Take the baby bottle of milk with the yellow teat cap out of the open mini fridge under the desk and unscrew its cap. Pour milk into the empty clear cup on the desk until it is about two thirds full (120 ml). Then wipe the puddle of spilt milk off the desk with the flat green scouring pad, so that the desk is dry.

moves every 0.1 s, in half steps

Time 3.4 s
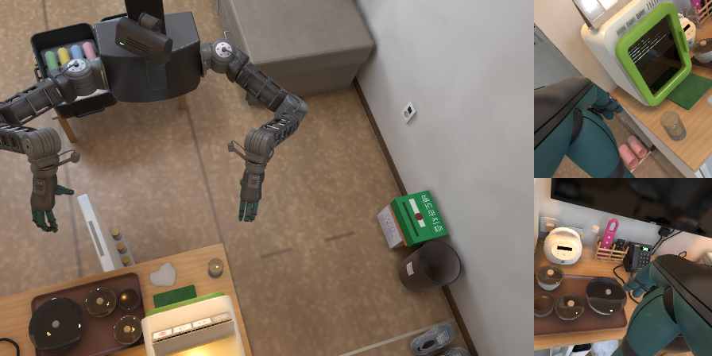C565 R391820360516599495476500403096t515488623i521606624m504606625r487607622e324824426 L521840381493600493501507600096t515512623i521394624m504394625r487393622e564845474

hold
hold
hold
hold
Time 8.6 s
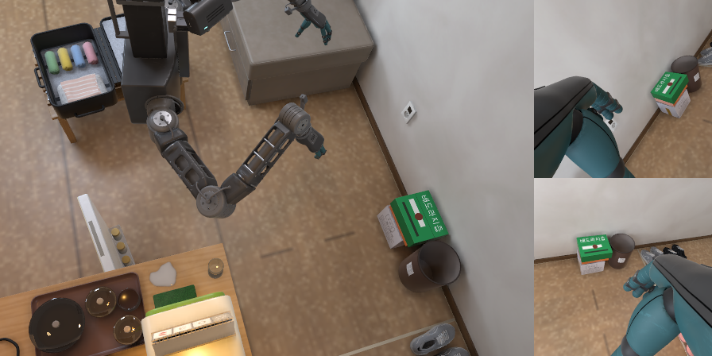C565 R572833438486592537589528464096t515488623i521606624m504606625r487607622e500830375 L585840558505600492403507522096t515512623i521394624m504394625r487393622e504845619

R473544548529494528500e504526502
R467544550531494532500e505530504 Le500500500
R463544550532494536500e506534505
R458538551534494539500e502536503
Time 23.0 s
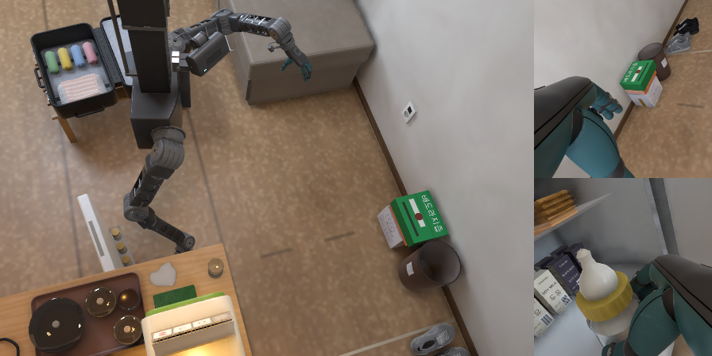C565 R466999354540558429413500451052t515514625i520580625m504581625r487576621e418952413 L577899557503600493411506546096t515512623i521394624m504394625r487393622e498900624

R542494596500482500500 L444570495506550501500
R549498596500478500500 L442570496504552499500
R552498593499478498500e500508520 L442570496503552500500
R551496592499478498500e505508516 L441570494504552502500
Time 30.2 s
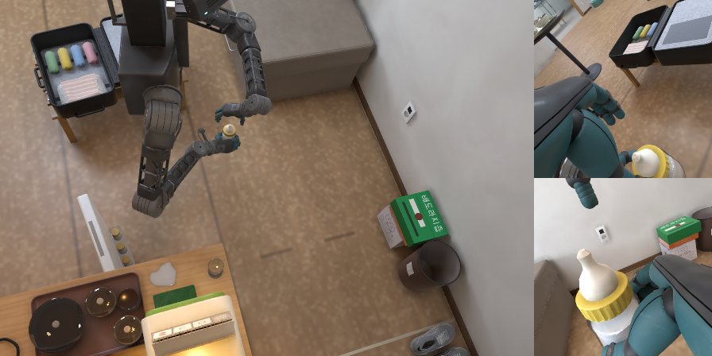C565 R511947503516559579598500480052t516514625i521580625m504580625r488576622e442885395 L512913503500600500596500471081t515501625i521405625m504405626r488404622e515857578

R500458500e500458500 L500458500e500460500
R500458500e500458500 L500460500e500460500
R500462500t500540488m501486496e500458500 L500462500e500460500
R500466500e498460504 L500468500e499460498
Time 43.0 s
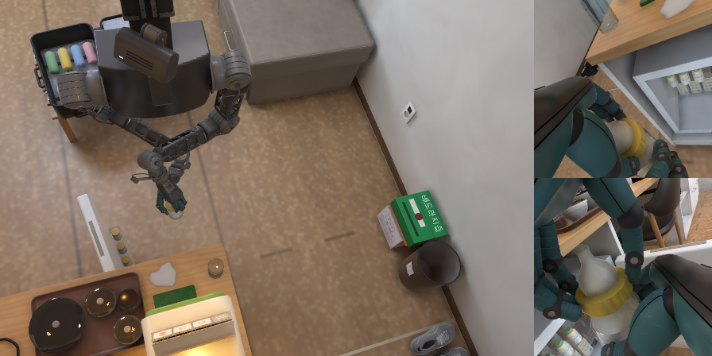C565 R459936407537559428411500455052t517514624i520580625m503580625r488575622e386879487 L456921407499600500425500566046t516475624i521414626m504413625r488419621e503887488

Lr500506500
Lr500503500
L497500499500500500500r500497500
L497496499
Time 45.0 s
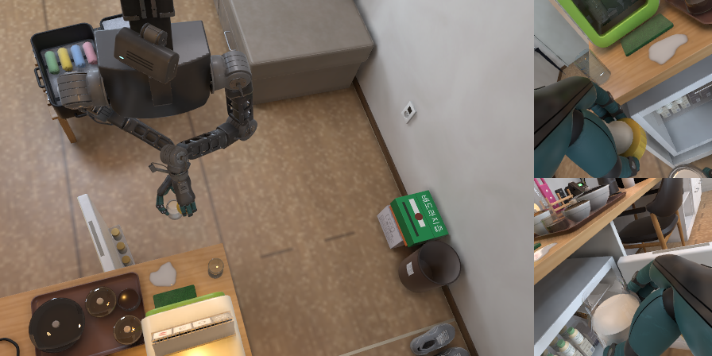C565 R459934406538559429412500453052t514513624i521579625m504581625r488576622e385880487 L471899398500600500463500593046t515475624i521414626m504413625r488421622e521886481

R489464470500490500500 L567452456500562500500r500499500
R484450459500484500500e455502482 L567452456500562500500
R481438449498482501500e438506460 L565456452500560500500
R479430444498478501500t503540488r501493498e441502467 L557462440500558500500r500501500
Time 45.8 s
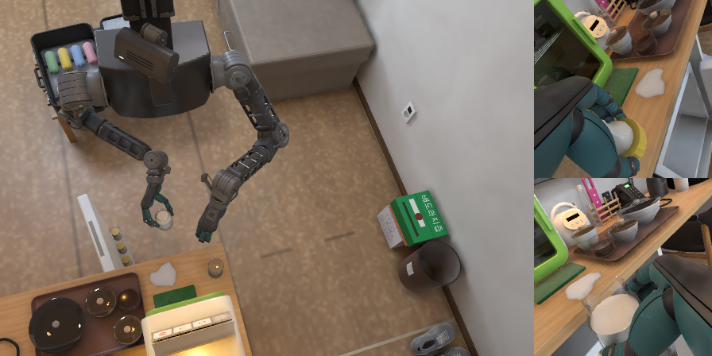C565 R452908385556559442429500430052t515513624i521579625m504580625r488576622e366880478 L494886370501600500546499589046t515475624i521414626m504413625r488420622e551872463

R489442436498480501500 L533496392501550502500
R500454437498482501500 L533498390499550503500
R511466437500482500500 L533500390498548501500r500502500
R519478435500484500500 L533500390498548501500
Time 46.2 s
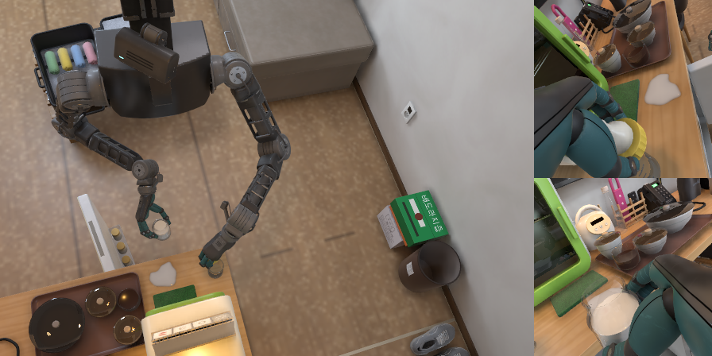C565 R453899372563559451439499421052t515513624i521579625m504580625r488576622e361881467 L500886347500600500574500567046t515475624i521414626m504413625r488421622e550863444

R524486432500486500500 L533502390500548500500
R531492431500486500500 L531510400500544500500r500498500
R532492433500486500500 L525520416497536499500
R529494437500486500500 L516540443497524499500
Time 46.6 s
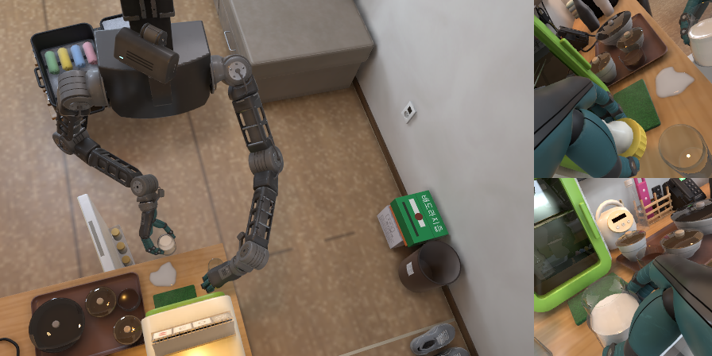C565 R459897358568560457447499415052t515513624i521579625m504580625r488576622e364883453 L505888327500600500591500541046t515475624i521414626m504413625r488419622e541850424

R526494440500488500500 L510558466499514498500r500502500
R520496454500492500500 L505572484499506498500
R513496471499494498500 L502576495
L500578500r500498500
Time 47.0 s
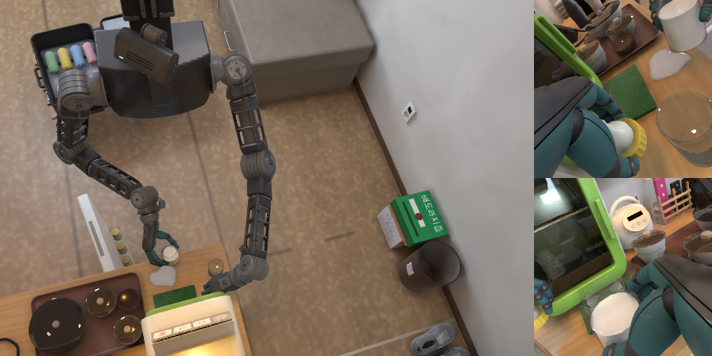C565 R463897349571559461452499412052t515513624i521579625m504580625r488576622e367884443 L505903324500600500593500537046t515475624i521414626m504413625r488421622e534847419

R499500498 L497574499
R500500500 L499554498
L499534498r500502500
L502516499
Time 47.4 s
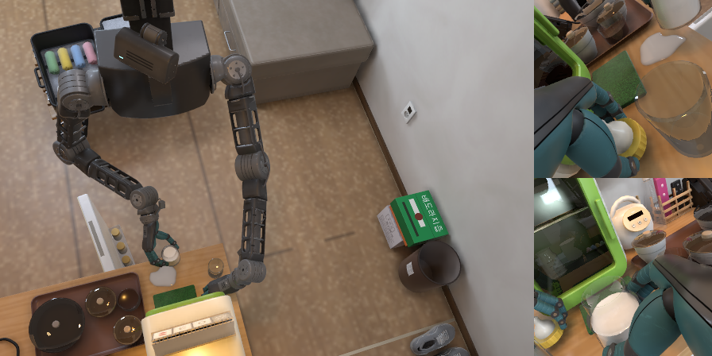C565 R463897349571559461452499412052t515513624i521579625m504580625r488576622e367883442 L505914324500600500593500537046t515475624i521414626m504413625r488420622e529847417

Rt504540488i499476495r500495499
Lt504466487r500498500
hold
L500500500
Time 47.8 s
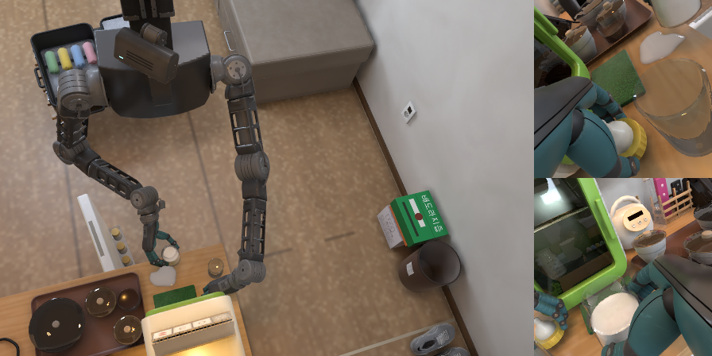C565 R463897349571559461452499412052t516513624i521579625m504580625r488575621e367883442 L505914324501600500593500537046t515475624i521414626m504413625r488419622e529847417

L500504500r500502500
L499508498
L499510498
L500510500r500498500
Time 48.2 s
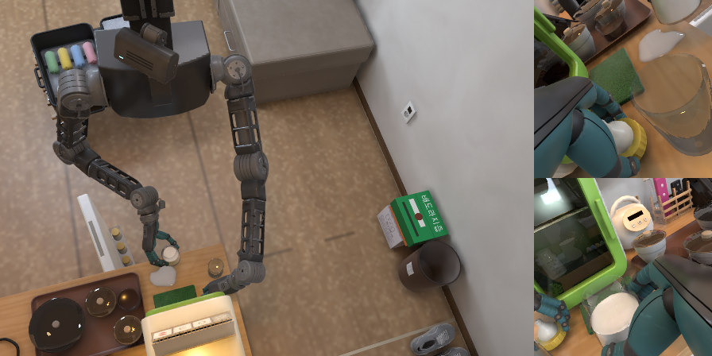C565 R463897349571559461452499412052t516513624i521579625m504580625r488575621e367884442 L505916324500600500593500537046t515475624i521414626m504413625r488421622e528847417

L502510499
L502512499
Rt501541488 L499510498r500502500
L500510500
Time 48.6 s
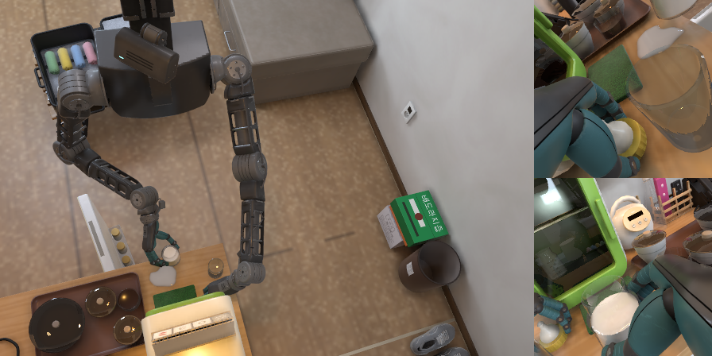C565 R463897349571559461452499412052t516513624i521579625m504580625r488575621e367883442 L505917324500600500593500537046t516475624i521414626m504413625r488420622e527846416

L501500502
Lr500498500
hold
hold
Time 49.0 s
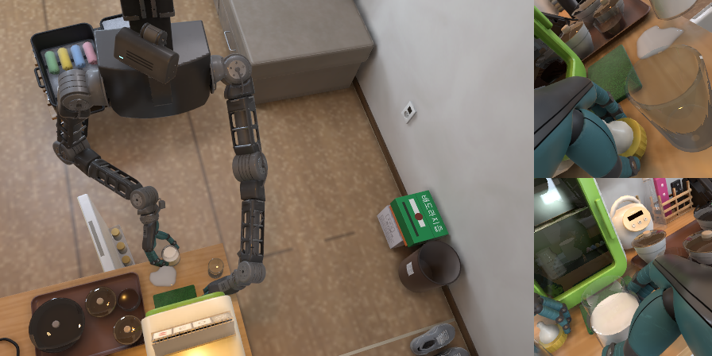C565 R463897349571559461452499412052t515513624i521579625m504580625r488575621e367884442 L505917324500600500593500537046t516475624i522414626m504413625r487419622e527846416

Lr500502500
hold
Lt501477493i498515499m501510499
Lt500494499i499503500m500502500r500499500
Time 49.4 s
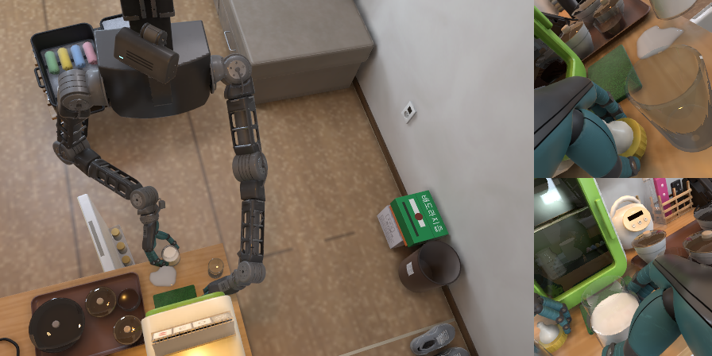C565 R463897349571559461452499412052t515513624i521579625m504580625r488575621e367883442 L505917324500600500593500537047t516476624i521414626m504413625r488421622e527846416

Lt500501500i500498500m500499500r500496500
Lt500503500i500496500m500496500r500494500
Lt500508500i500494500m501494500r500492500
Lt500522500i500489500m500489500r500492500
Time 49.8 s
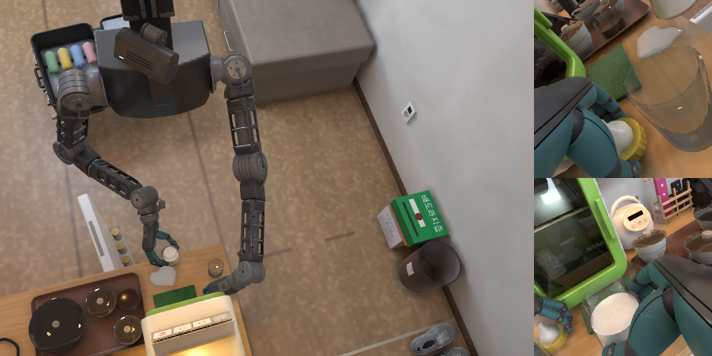C565 R463897349571559461452499412052t515513624i521579625m504580625r488575621e367884442 L505917324501600500593499537059t516482624i522408626m504408625r487414622e527846416

Lt500518500i500494500m500494500r500495500
Lt500510500i500501500m500501500
L499496498i499504500r500499500
L499486498i499504500m500505500
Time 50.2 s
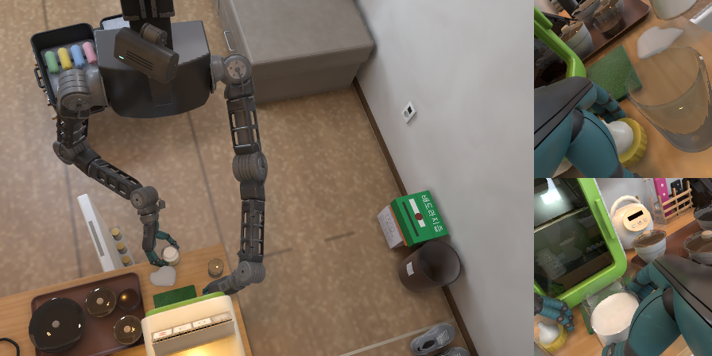C565 R463897350571559461452499412052t515513624i521579625m504580625r488575621e367884442 L505917324501600500593500537075t515496624i521406626m504406626r487410622e527846416

L500470500i500499500m499500500r500499500
L501450502t500495500i500501500m499500500r500499500
R502498499501502502500 L499430503t500494500i500502500m500501500
R509498496498510505500 L498420501t500498500r500499500
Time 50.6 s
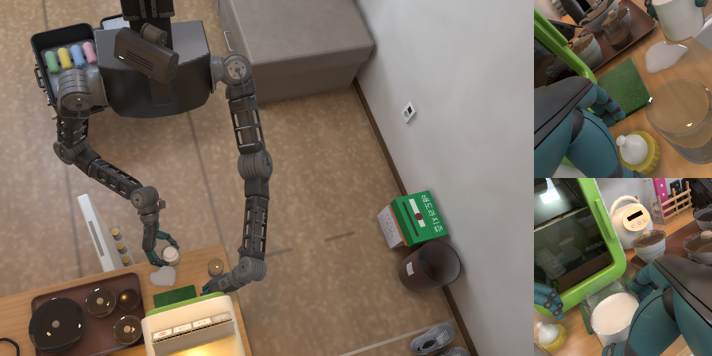C565 R463897349570560460451499413052t515513624i521579625m504580625r488575621e367884442 L505905324501600500593500537069t516492625i521408626m504407626r487409622e532848418

R518498491496516511500 L505422506501500502500t499504500i500501500m500501500r500498500
R532496484496522515500 L522436527498498505500t499507500i500499500
R542490477494524519500 L537456548495496509500
R553488476489516523500 L554474569495494512500
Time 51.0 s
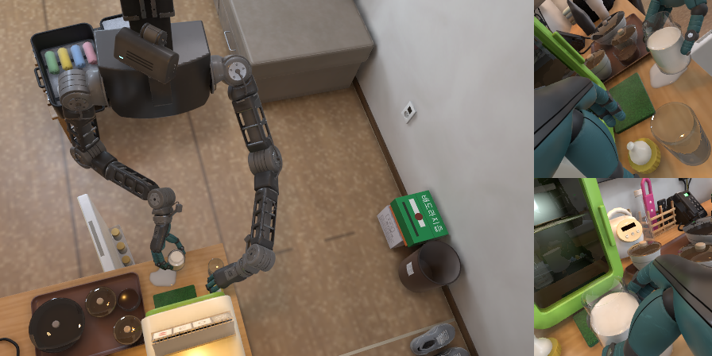C565 R469896345555565448439489421052t515513624i521579625m504580625r488575621e381886441 L510893330496600497592504539075t515498625i521408626m504408626r487407622e541852425

R554488473487506529500t504544486i500473494m500484497r500495499 L563484578494494514500
R554486469487500533500 L565490582495494516500
R554486469487500533500 L565490582495494516500
R553486472486500531500 L566490583494492514500
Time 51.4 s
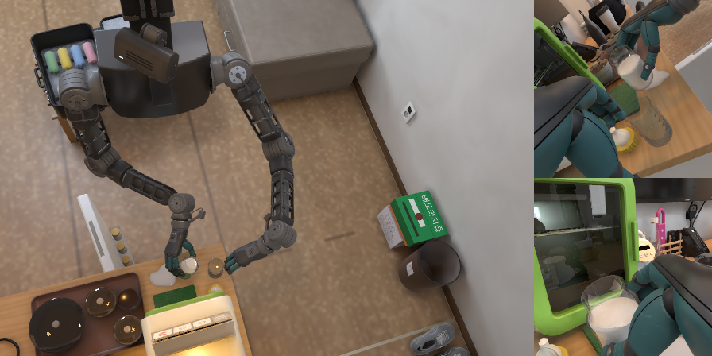C565 R480894338539571442443468424052t516513624i521579625m504580626r487575621e396884432 L524890347486599492588516544076t515498625i521407626m504408626r487407622e554860444

R547486479488500530500 L568490583494492514500
R536488487488500530500e539482465 L566490583493492517500
R526490494486500531500e521482461 L564490580493494517500
R515492499486498531500e511482459 L561490577494494514500e532498587
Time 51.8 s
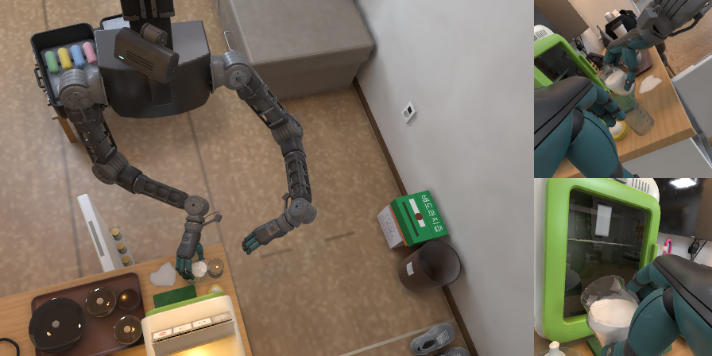C565 R487891336522573435453449428052t516513624i521579625m504580626r487575621e404880424 L538888364476596485583529547076t515498625i521407626m504408626r487407622e563864465

R512494501486498531500e510486471 L553490567495494512500
R508496503486500531500e513488482 L539494548497496508500
R509496505486500531500 L525498528498498505500
R505496502486500531500e507486474 L510498511
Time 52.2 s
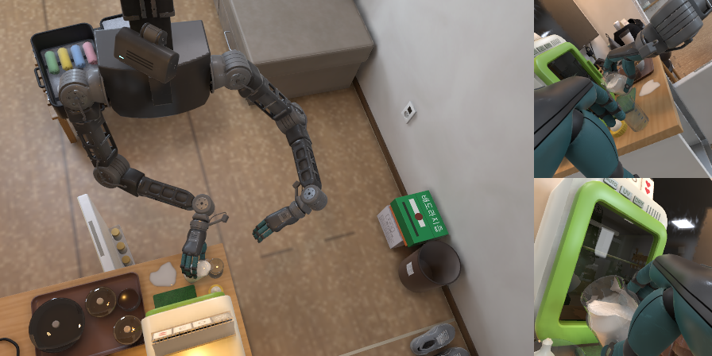C565 R488890336506569428467433433051t516513624i521579625m504580626r487575621e406878419 L546887373471594481580534549076t515498625i521407626m504408626r487407622e566863477

R503498501486500531500e503482465
R502498499486500531500
R502498499490500529500
R503498501493500521500
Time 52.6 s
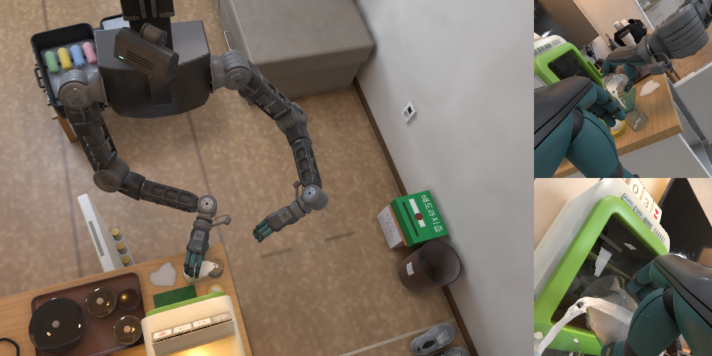C565 R488890336491563423483422439051t517513624i521579625m504580626r487574621e408875414 L546887373471594482580534549076t515498625i521407626m504408626r487407622e566863477

R503498501495500513500
R503498501495500509500
R503498501497500508500
R501498502497500508500
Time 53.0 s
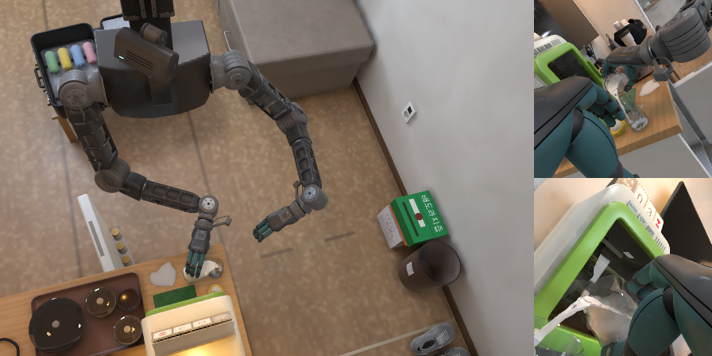C565 R488890336486560421488420441051t517513624i521579625m504580626r487574621e409874413 L546887373471594482580534549076t515498625i521407626m504408626r487407622e566863477

R500498500495500509500
R502498499495500509500
R502498499495500509500e502494490
R503498501495500509500
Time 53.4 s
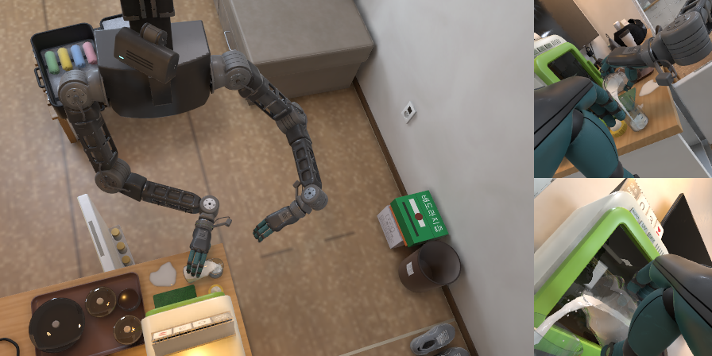C565 R488889336482556419494417444051t517513624i521579625m504580626r487574621e409873412 L546887373471594482580534549076t515498625i521407626m504408626r487407622e566863477

R500498500496500511500e499492485
R503496501498500510500
R503496501497500508500e501490484
R503498501495500509500
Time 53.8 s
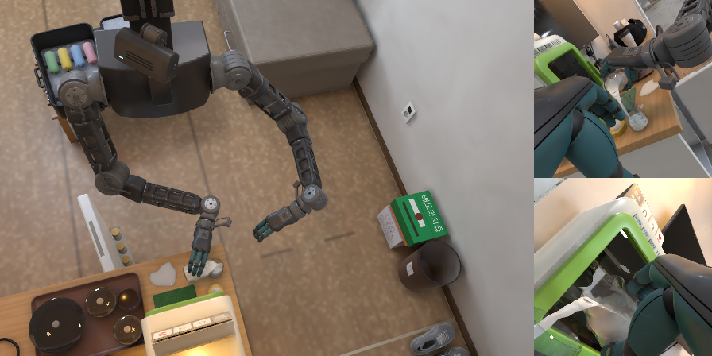C565 R488888336479553418500416446051t517513624i521579625m504580626r487574621e410872410 L546887373471594482580534549076t515498625i521407626m504408626r487407622e566863477

R500498500495500509500
R501498502496500511500
R503498501496500511500
R503498501495500509500
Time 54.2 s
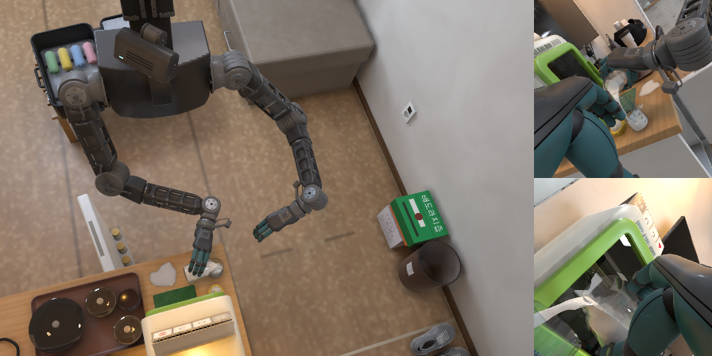C565 R488888336475549416506414449051t517513624i521579625m504580626r487574621e410871409 L546887373471594482580534549076t515498625i521407626m504408626r487407622e566863477

R503496501497500508500
R503496501497500508500e502492490
R503498501495500509500
R502498499495500509500e502488486
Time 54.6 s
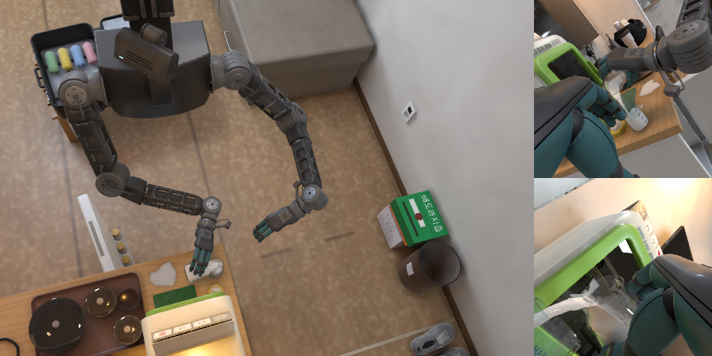C565 R489887336472544415511414451051t517513624i521579625m504580626r487574621e411870407 L546887373471594482580534549076t515498625i521407626m504408626r487407622e566863477

R503498501496500511500
R503496501496500511500
R503498501497500508500
R503498501
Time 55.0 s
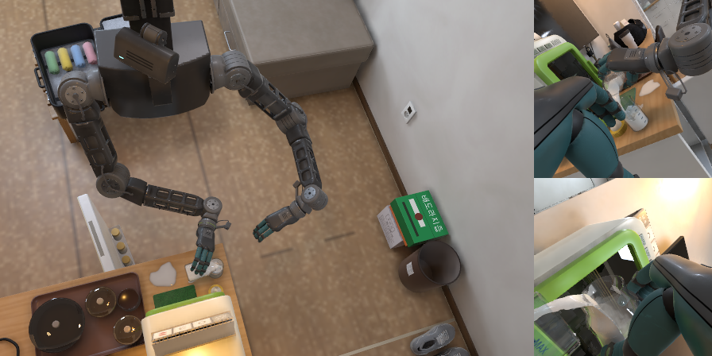C565 R489887336469541414517413453051t517513624i521579625m504580626r487574621e411869406 L546887373471594482580534549076t515498625i521407626m504408626r487407622e566863477

R500500500502500495500
R492506497511500472500e488504499
R487512495521500452500
R487510495526500440500
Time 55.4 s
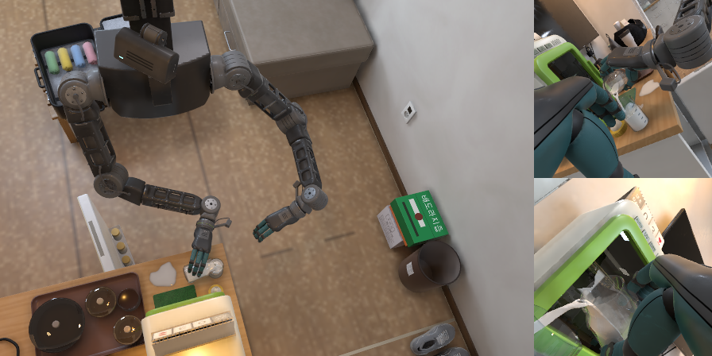C565 R488889336481555419496417445051t517513624i521579625m504580626r487574621e409870406 L546887373471594482580534549076t515498625i521407626m504408626r487407622e566863477

R491508495526500436500
R494504496526500436500e473516513
R492502497525500438500
R487504495523500444500
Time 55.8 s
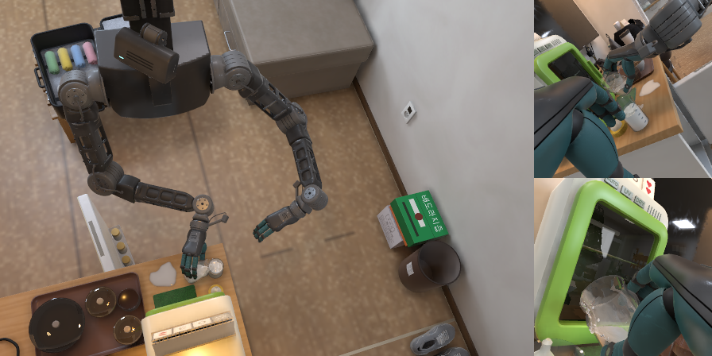C565 R487890336511571431462438431051t517513624i521579625m504580626r487574621e404873410 L546887373471594482580534549076t515498625i521407626m504408626r487407622e566863477

R475506495522500449500
R446502495523494453500
R420496495523488455500
R404492496523486455500
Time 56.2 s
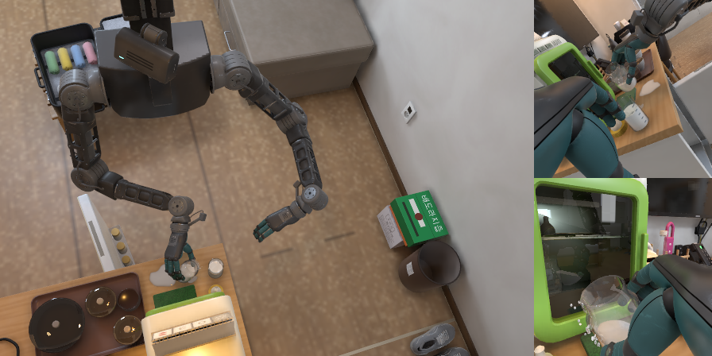C565 R476891335540573444450467420051t517513624i521579625m504580626r487574621e388878415 L546887373471594482580534549076t515498625i521407626m504408626r487407622e566863477

R405492498523486455500
R412494499522486458500
R430492499520488463500e413496541
R458488501514490473500e491530585
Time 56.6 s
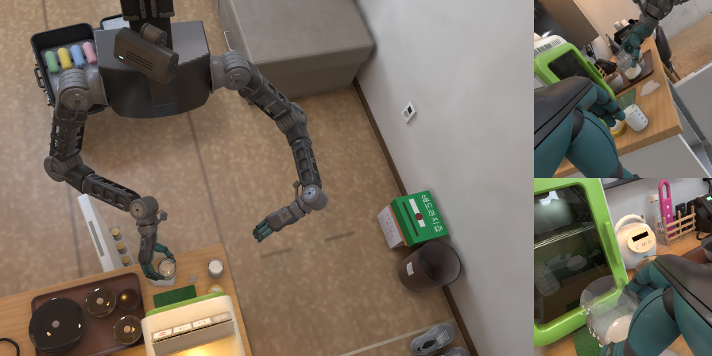C565 R460889336565565460452494413051t517513624i521579625m504580626r487574621e365878422 L546887373471594482580534549076t515498625i521407626m504408626r487407622e566863477

R471496501506496486500e550548614
R482508500e546534580
R490506498500502500500e520510530
hold
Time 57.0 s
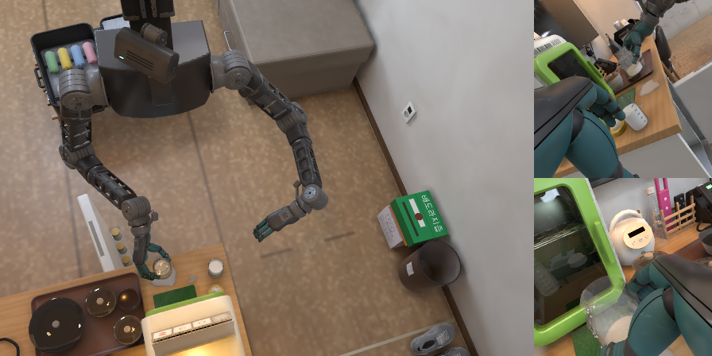C565 R457889336568563461452497412051t517513624i521579625m504580626r487574621e372884437 L546887373471594482580534549076t515498625i521407626m504408626r487407622e566863477

hold
hold
hold
R501500502 L500500500
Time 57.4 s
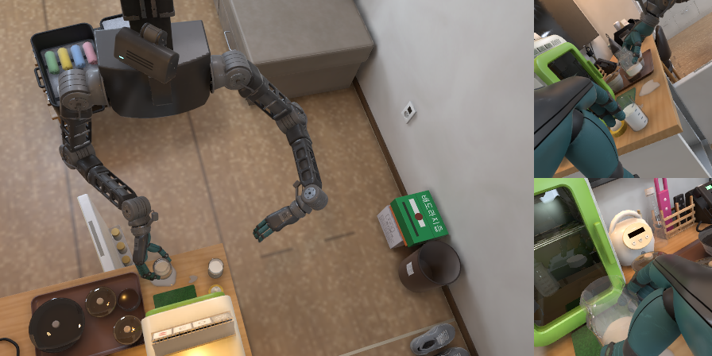C565 R457889336568563461452497412051t517513624i521579625m504580626r487574621e372884438 L546887373471594482580534549076t515498625i521407626m504408626r487407622e566863477

hold
hold
L501500502
hold
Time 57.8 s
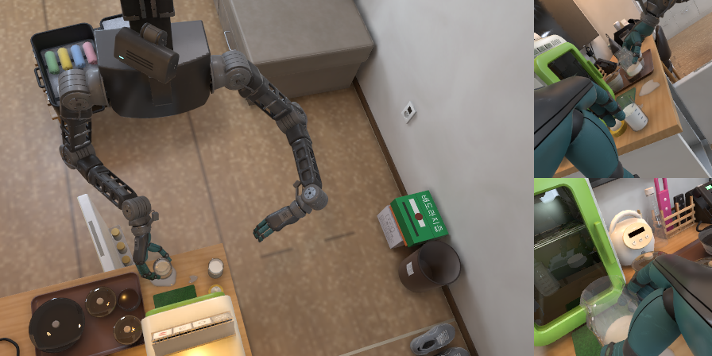C565 R458889336568563461452497412051t517513624i521579625m504580626r487574621e372884438 L546887373471594482580534549076t515498625i521407626m504408626r487407622e566863478

hold
hold
Lt514493501i501493498m500497500r500499500
Lt543470496i502475492m500483500r500491499
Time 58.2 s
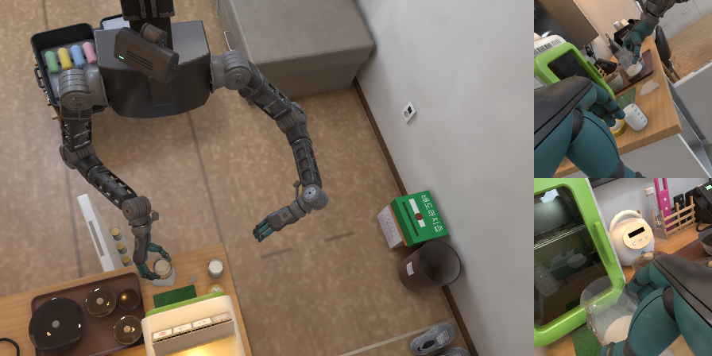C565 R458889336568563461452497412051t517513624i521579625m504580626r487574621e372884438 L546887373471594482580534549075t524495625i521403625m504406626r487407622e566863478

Lt556443480i504463484m500465495r499481497
Lt539425461i504462477m501451482r496462486
Lt498425454m501459478r496464483
Li502490490r497472481
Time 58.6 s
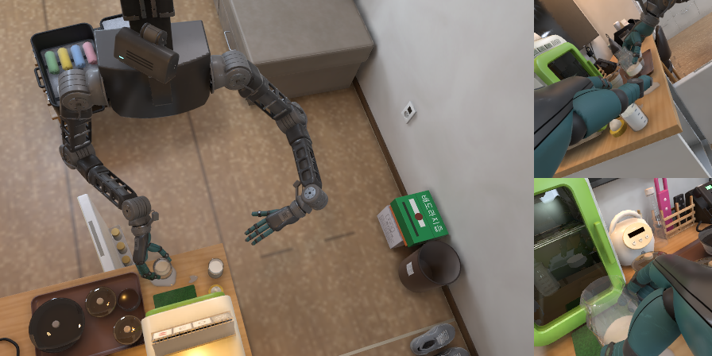C565 R457889336568563461452497412051t517513624i521579625m504580626r487574621e372884438 L546887373471594482580534549036t570408581i526361602m504352607r484365607e566863478

Lt486481487i501494493m500491491r499488490
Lt491495498i501496496r499493493
Lt496498500
R490500507500504500500 Lt496498499
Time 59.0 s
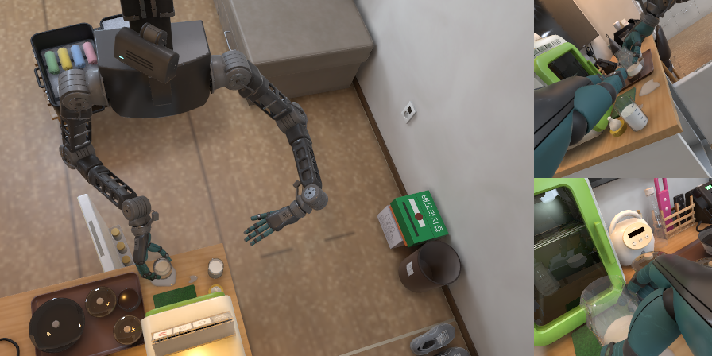C565 R457889336568563461452497412051t517513624i521579625m504580626r487574621e372884438 L546887373471594482580534549030t557397575i527356597m504347602r482356598e566863478

R476500514499510498500
R452502530501522497500 L497500499
R434504542501532497500 L493502499500496500500
R419506549502536499500 L478504495502490499500
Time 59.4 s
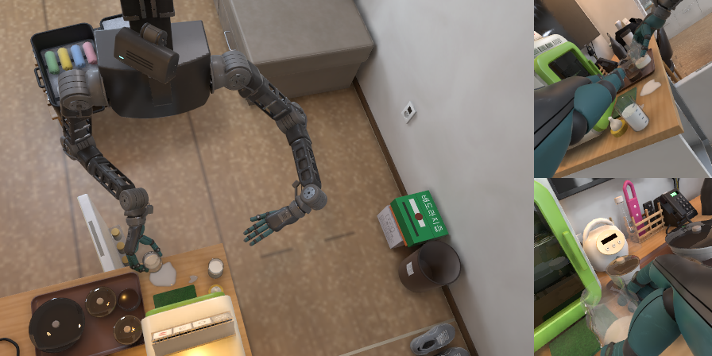C565 R446890343561562450438498422051t517513624i521579625m504580626r487574621e371885448 L545887373471594481579534551029t555396574i527356597m504347602r482355598e566863478

R413508550500536500500 L457508490504482498500
R408508544500536500500 L434508484504472498500
R405510538499534498500 L420510482504464498500
R402512533499530498500 L414510480502462499500
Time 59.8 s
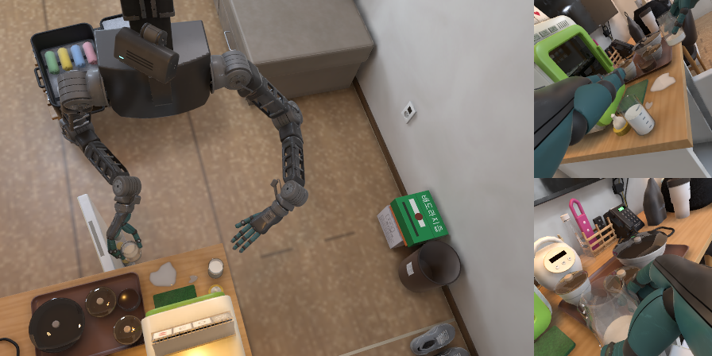C565 R426892352547561437420499440051t517513624i521579625m504580626r487574621e367883464 L532889370477595479567531568029t555396574i527356597m504347602r482355598e563866481

R398516528500526500500e474480564 L412510479502462499500
R394518521500524500500e470478557 L412510479503462496500
R394520517500522500500e466474548 L413510478503462496500e442542491
R395518514500520500500e467472541 L413510478502462499500e425548484
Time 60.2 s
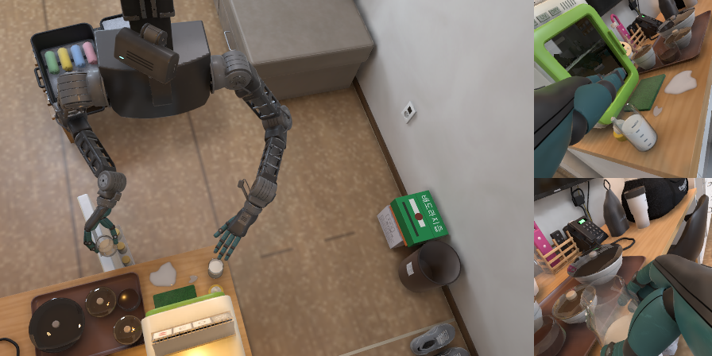C565 R404896356536561430411499454051t517513624i521579625m504580626r487574621e361878477 L513891365485596476546528584029t555396574i527356597m504347602r482355598e554873481

R401518511501520502500e472472538 L412510476502462499500e413548478
R425514510501516502500 L415510477503462496500e404544474
R452508506500510500500 L417510476503462496500e395540472
R477504503 L417510476503462496500e398530470
